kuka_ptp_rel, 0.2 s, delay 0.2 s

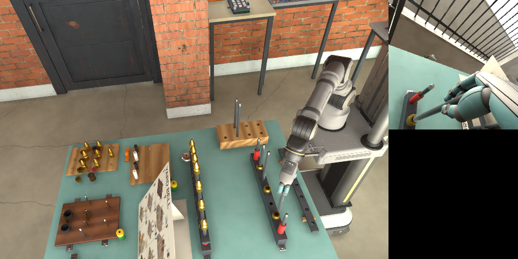R joints -35 28 15 72 -6 43 -1, 446 421 228, 0 1 -100, 64 77 1, 4, tips 14 31 104, 20 48 105, 5 47 106. Torso joints 550. Base. Camera 755 892 1070, -5 -68 -73, -99 12 -5

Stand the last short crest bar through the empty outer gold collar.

GRIP(0.0)
